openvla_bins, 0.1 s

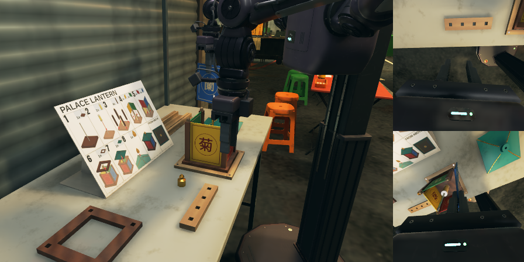R 50 -234 1035, -2 92 38, 65 -28 70, 2. L 75 31 634, -2 93 37, 46 -32 83, 34. Base. Camera 1295, 2 -93 -37

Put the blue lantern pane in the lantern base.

135 131 117 128 112 121 0 128 128 128 128 128 128 80 128 128 128
